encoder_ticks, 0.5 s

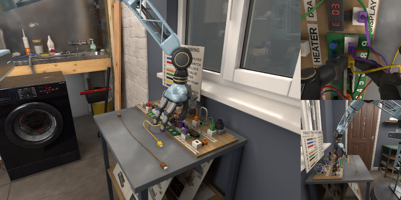R joints -12 64 -29 88 -138 -42 -39, 779 -90 59, -4 1 -100, -100 -4 4, 6, tips 0 -15 175, 30 95 176, 0 14 178, -30 95 176. Torso joints 649. Base. Camera 354 -707 447, 40 84 -36, 90 -44 -2
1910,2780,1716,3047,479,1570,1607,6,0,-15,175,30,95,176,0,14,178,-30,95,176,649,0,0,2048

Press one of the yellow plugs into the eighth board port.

1911,2780,1716,3047,479,1571,1606,27,0,-25,176,30,124,157,0,24,178,-30,125,157,649,0,0,2048
